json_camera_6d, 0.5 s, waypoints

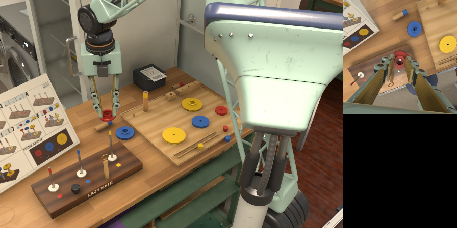R -223 -18 1276, -3 78 63, 98 -9 15, 32. Base. Camera 1012, 4 -79 -62
{"arm": {"position": [-0.223, -0.018, 1.276], "rotation": [-0.175, -0.623, 0.762, 0.984, -0.088, 0.153], "gripper": 0.032}, "base": [0.000, 0.000, 0.000]}

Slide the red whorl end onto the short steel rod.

{"arm": {"position": [-0.315, 0.049, 1.174], "rotation": [-0.176, -0.611, 0.772, 0.984, -0.080, 0.161], "gripper": 0.000}, "base": [0.000, 0.000, 0.000]}
